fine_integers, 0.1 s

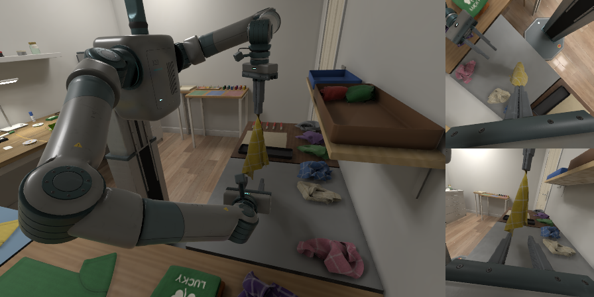R 505 -173 932, -2 97 -26, 100 2 1, 45. L 491 11 1129, 0 0 -100, -79 61 0, 1. Camera 591 -769 1377, -27 85 -46, 96 28 -5
50537,-17292,93242,-13794,-14115,-10677,4452,49128,1122,112942,-13926,28153,76,103

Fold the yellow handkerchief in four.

50564,-16168,93137,-13803,-14125,-10685,4452,49134,1090,112958,-11802,29110,95,0
